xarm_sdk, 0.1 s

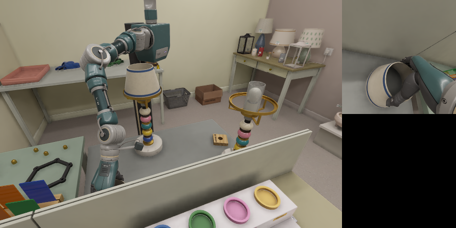R 402 -728 102, -1 2 -100, 41 -91 -2, 96, tips 16 -19 119, 21 108 123, 4 110 123, -12 107 121, -28 103 103. Base. Camera 771 -920 659, -46 72 -52, 85 53 -1
arm.set_servo_cartesian([401.9, -728.1, 102.3, -179.0, -0.1, 24.3])
arm.set_gripper_position(850)
arm.move_thumb(16.5, -18.6, 119.0)
arm.move_index(21.2, 107.6, 122.8)
arm.move_middle(4.1, 110.1, 123.2)
arm.move_ring(-12.2, 107.1, 121.1)
arm.move_little(-28.2, 102.9, 103.1)
base.move(0.0, 0.0, 0.0)

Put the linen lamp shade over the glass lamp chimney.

arm.set_servo_cartesian([404.1, -726.2, 110.2, -179.0, 0.0, 24.3])
arm.move_thumb(14.4, -14.7, 119.8)
arm.move_index(21.0, 101.4, 124.8)
arm.move_middle(4.1, 107.1, 123.9)
arm.move_ring(-12.2, 102.1, 122.8)
arm.move_little(-28.3, 103.2, 103.3)
